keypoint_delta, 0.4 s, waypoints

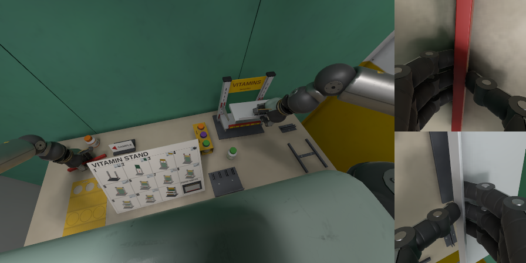R 287 516 410, -7 89 46, -15 -46 87, 0, tips 0 -8 143, 23 7 146, 0 6 146, -23 6 146. L -596 766 291, -9 98 17, 44 19 -88, 5, tips 0 12 144, 23 -12 146, 0 -11 146, -23 -10 146. Base. Camera 786, 0 84 54, 100 0 0

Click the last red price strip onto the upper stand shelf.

R500499499500500501500500501t500528483i500481489m500477487r500478487 L501472499497498505502500496t500467477i500519490m500519491r500520490 B500500500
